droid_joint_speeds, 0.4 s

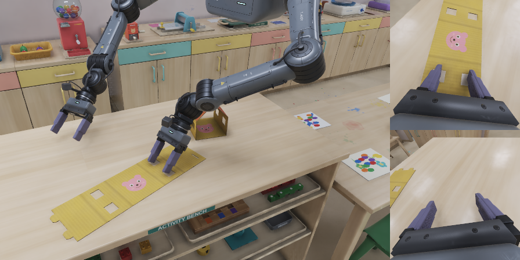R joints 65 21 -105 55 -2 -14 -84, 745 -112 830, 76 31 -57, 35 -94 -4, 94. L joints 56 40 -94 91 -21 -50 -68, 581 196 798, 64 3 -76, 5 -100 0, 62. Torso joints 453. Base. Camera 1028 816 1419, -58 -61 -54, -73 68 3

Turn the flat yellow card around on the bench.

[0.00, 0.00, 0.00, 0.00, 0.00, 0.00, 0.00, 0.00, 0.00, 0.00, 0.00, 0.00, 0.00, 0.00, 0.00, 0.59, 0.000, 0.000, 0.000, 0.000]
